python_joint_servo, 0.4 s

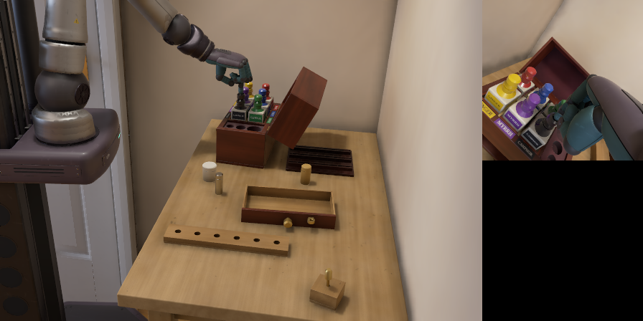R joints -66 14 -23 123 -92 28 123, 455 257 183, 30 2 -95, 95 6 30, 0, tips 21 44 81, 17 47 124, 6 43 74, -10 40 66, -22 39 60. Torso joints 664. Base. Camera 443 -1122 667, 1 89 -45, 100 0 3
arm.servo_j([-1.157, 0.251, -0.403, 2.147, -1.601, 0.483, 2.142])
arm.gripper.move(0.000)
arm.move_thumb(0.021, 0.044, 0.081)
arm.move_index(0.017, 0.047, 0.124)
arm.move_middle(0.006, 0.043, 0.074)
arm.move_ring(-0.010, 0.040, 0.066)
arm.move_little(-0.022, 0.039, 0.060)
torso.move(0.664)
base.move(0.000, 0.000, 0.000)

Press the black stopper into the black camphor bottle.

arm.servo_j([-1.118, 0.244, -0.414, 2.107, -1.524, 0.442, 2.019])
arm.move_index(0.017, 0.048, 0.124)
arm.move_middle(0.006, 0.044, 0.074)
arm.move_ring(-0.010, 0.040, 0.067)
